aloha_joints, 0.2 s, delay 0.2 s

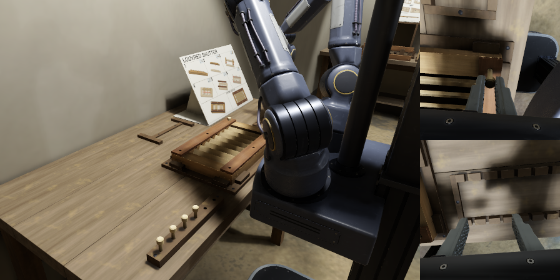R joints -21 11 -53 119 -12 44 -23, 325 -379 963, 0 0 -100, 0 -100 0, 60. L joints -46 62 27 89 -39 60 2, 261 -213 926, 0 2 -100, -100 0 0, 13. Torso joints 540. Base. Camera -97 773 1338, 48 -76 -44, -84 -55 2
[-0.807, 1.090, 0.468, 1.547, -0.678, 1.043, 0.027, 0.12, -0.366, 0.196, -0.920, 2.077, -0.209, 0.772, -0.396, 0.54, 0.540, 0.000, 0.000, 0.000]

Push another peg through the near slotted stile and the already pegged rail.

[-0.807, 1.107, 0.457, 1.554, -0.688, 1.018, 0.034, 0.00, -0.366, 0.195, -0.920, 2.078, -0.209, 0.771, -0.396, 0.54, 0.540, 0.000, 0.000, 0.000]
